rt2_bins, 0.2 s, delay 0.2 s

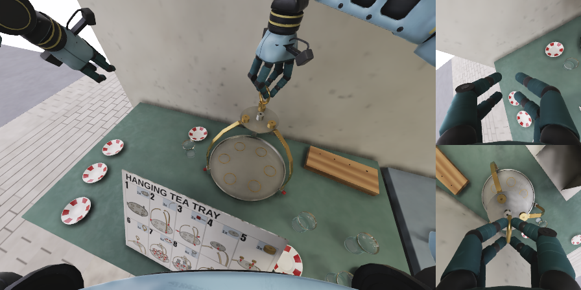R 507 -127 387, 0 0 -100, -37 93 0, 2, tips 18 -7 130, 19 11 130, -19 8 130, -19 -10 130. L 579 327 409, 64 0 -77, -54 -71 -45, 21, tips 19 18 131, 19 -18 131, -19 -18 131, -19 18 131. Base. Head 0 52. Camera 129 1 634, 61 0 -79, 0 -100 0

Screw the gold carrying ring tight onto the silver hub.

0 128 128 126 127 127 128 255 128 128 128 128 128 128 128 128 128 128 128 128 128 128 128 128 128 128 208 128 128 128 128 128 128 128 128 128 128 128 128 128 128 128 128 128
